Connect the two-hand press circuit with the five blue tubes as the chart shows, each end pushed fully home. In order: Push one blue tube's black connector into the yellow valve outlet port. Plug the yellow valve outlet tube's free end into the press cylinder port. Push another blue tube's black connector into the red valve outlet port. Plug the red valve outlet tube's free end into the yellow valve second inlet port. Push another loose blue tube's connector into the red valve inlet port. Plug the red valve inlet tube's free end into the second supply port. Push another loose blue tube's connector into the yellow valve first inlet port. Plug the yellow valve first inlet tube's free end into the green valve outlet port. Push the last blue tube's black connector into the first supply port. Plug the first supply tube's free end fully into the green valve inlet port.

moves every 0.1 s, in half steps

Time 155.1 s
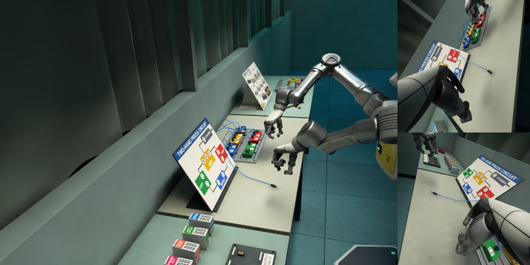C524 R588697657510598484415500447012t516530622i518571624m507547580r489543572e678618723 L573687552477596484559501419012t516469622i518429624m507453580r489456571e638603469

R462530388494492500500 L472516413501452496500e511534461
R461532390494492498500 L479512436501460498500
R462532392494490498500 L487508458501470498500
R460532392494490500500 L494504479500484500500
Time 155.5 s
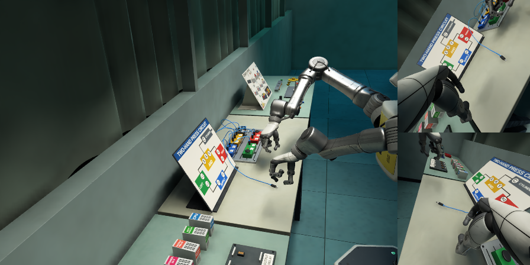C524 R579704633513597481419500441012t516530622i518571624m507547580r489543572e657619712 L569690540484597480578500438012t516469622i518429624m507453580r489456571e640609462

R461532390494490500500e407520431
R462534392494490498500e411526426
R462534394494490498500e417538426 L502496501500500500500
R465534404494488498500e428548432
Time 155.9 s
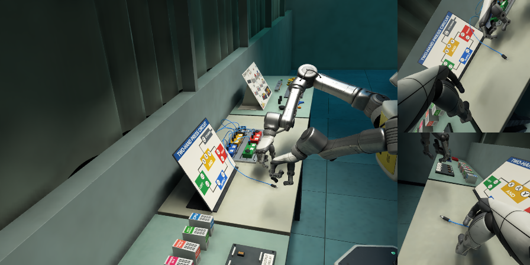C524 R571712609518596479425499434012t516530622i518571624m507547580r489543572e638625696 L569690539484597480579500438012t516469622i518429624m507453580r489456571e640609462

R469530418494488498500e441552442
R477522442494492498500
R487514464496494501500
R497506484 L503498503
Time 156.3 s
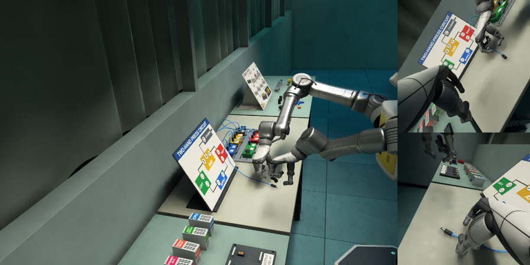C524 R566717597521595477429499430012t516530622i518571624m507547580r489543572e628634687 L569690539484597480579500438012t516469622i518429624m507453580r489456571e640609462

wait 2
L502498501
hold
R502498501
R501498503 L503498503
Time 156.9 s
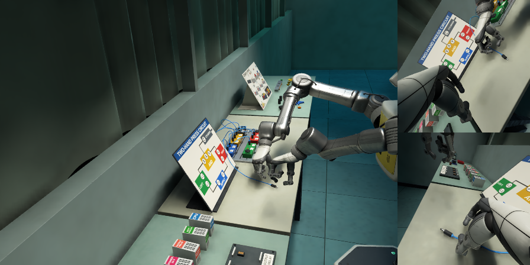C524 R566717597520595477429498430012t516530622i518571624m507547580r489543572e628634687 L569690539484597480579500438012t516469622i518429624m507453580r489456571e640609462

R503498505
hold
R504500501 L501500503
hold
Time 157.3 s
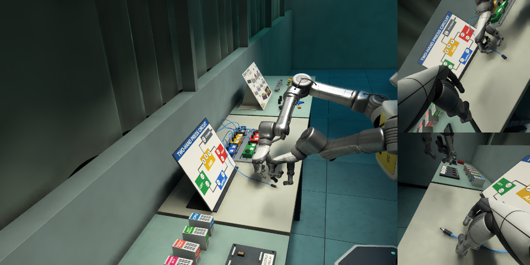C524 R566717598520595477429498430012t516530622i518571624m507547580r489543572e628634687 L569690540484597480579500438012t516469622i518429624m507453580r489456571e640609463

L502498501
R505502497
R511510491500502500500
R520518486500506500500
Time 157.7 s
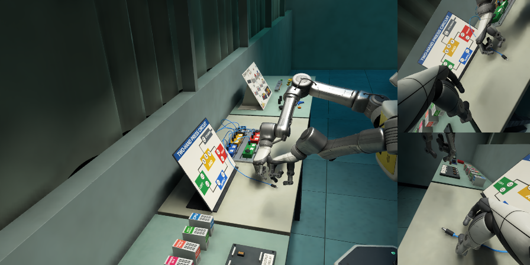C524 R567719596520595477428498431012t516530622i518571624m507547580r489543572e628634686 L569690540484597480579500438012t516469622i518429624m507453580r489456571e640609463

R524526479500508500500
R527528477500506500500e490508486
R523528482500504500500e493542508
R513526492e494546511
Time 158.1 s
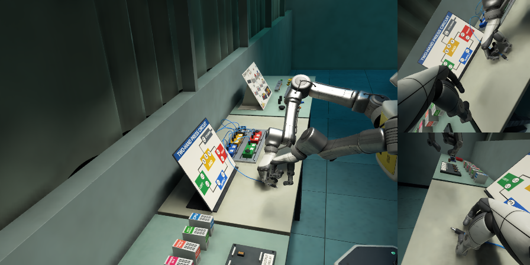C524 R571724592519595476425499434012t516530622i518571624m507547580r489543572e627635684 L569690539484597480579500438012t516469622i518429624m507453580r489456571e640609463

R506520500e495528503
R504512499e496514499
R504508499e497508497
Re497506497
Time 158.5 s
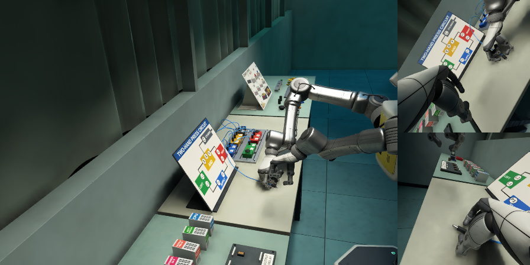C524 R572728592519595476425499434012t516530622i518571624m507547580r489543572e626639685 L569690540484597480579500438012t516469622i518429624m507453580r489456571e640609463

R504502501
hold
hold
Rt501503500i501496500
Rt501505500i501495500
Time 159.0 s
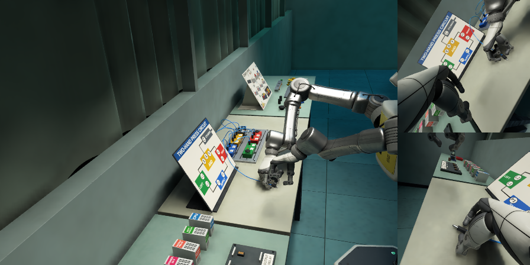C524 R572728592519595476425499434010t517532622i518569624m507547580r489543572e626640686 L569690540484597480579500438012t516469622i518429624m507453580r489456571e640609463

Ri501495500
Rt501504500i500495500
Rt501504500i500495500
Rt501504500i500495500
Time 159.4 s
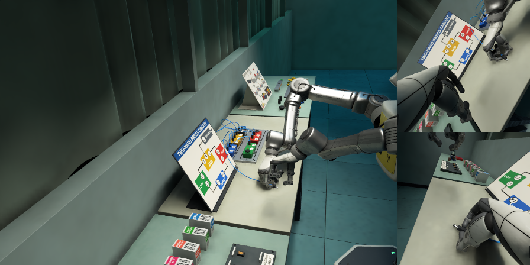C524 R572728592519595476425498434002t517537622i519564624m507547580r489543572e626640686 L569690540484597480579500438012t516469622i518429624m507453580r489456571e640609463

Rt500501500i500495500
Rt500504499i501495498m500500499r500500499
Rt500504498m500500498r500500498
Rt501506498i501495498m500500498r500500497
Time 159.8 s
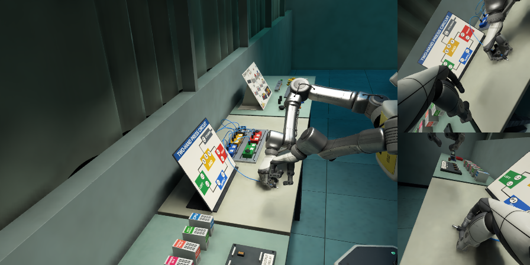C524 R572728592519595476425499434000t518538622i519561623m507547578r489543570e626640686 L569690540484597480579500438012t516469622i518429624m507453580r489456571e640609463

Rm500500498
hold
Rt500505499
hold
R504496501
R503488503e500484494
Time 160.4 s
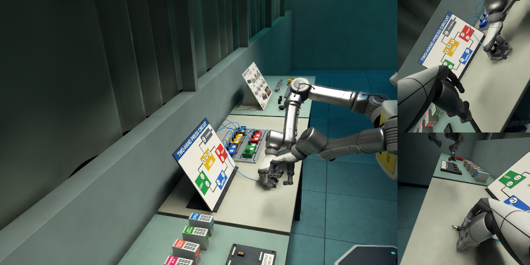C524 R572727592519595476425499434000t518539622i519561624m507547577r489543568e626640686 L569690540484597480579500438012t516469622i518429624m507453580r489456571e640609463

R503476503e503472492
R501458509503498505500t500505498m500500499r500501499e508450490
R500434519509492510500t501506498i501495497m500500498r500501498e515428488
R497420533518484516500t501507498i501494497m500500497r500501497e523418493
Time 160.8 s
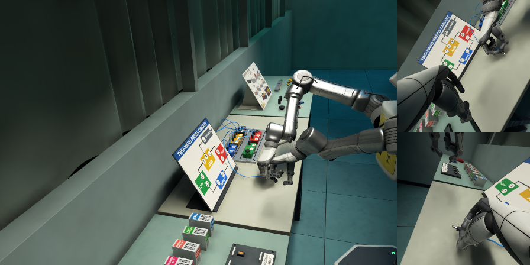C524 R571717595515597481428498431000t518539622i520560623m507547575r489544567e629629685 L569690540484597480579500438012t516469622i518429624m507453580r489456571e640609463

R497416546525478525500t501508498i501493497m500500497r500501497e531422502
R495420558530474531500t501508497e538434513
R492428569529472533500t501509496i501491496m500500498e541448522
R490438575528470537500t501510496e544462534
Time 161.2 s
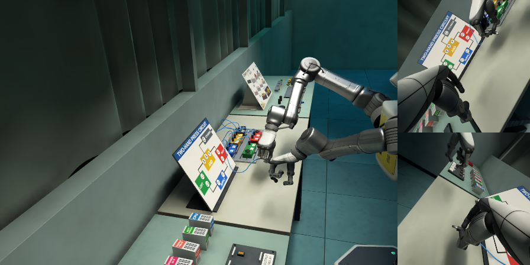C524 R568700610492600503444498417000t518540622i519560623m507547572r489545564e637614688 L569690540484597480579500438012t516469622i518429624m507453580r489456571e640609463

R489448583525470538500t501511496i502490495e545476542
R489460589523470539500t501512496i502489495e548490552
R490470594520470541500t501513495i502488494r500500499e552502560
R487478595518472542500t501511496i502491496m500501498r500501498
